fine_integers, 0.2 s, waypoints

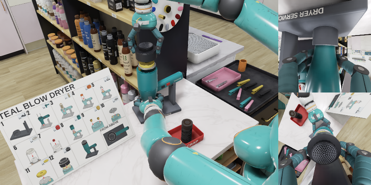R 574 -325 316, 1 1 -100, 99 15 2, 75, tips 0 -48 146, 12 45 147, -12 44 147. L 571 -313 84, 50 -80 -34, 85 53 1, 51, tips 0 34 145, 12 -32 147, -12 -35 147. Base. Camera 197 410 735, 40 -69 -60, -89 -45 -8
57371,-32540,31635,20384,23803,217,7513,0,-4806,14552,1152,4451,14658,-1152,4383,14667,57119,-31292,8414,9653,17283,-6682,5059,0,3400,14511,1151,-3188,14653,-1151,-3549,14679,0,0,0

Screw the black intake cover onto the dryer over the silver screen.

56884,-31689,31534,20377,23799,222,6072,0,-1765,14070,1151,2051,14359,-1151,1884,14269,57079,-31234,8460,9627,17287,-6672,3559,0,538,13624,1152,-1112,14154,-1151,-1171,14090,-20,-11,0
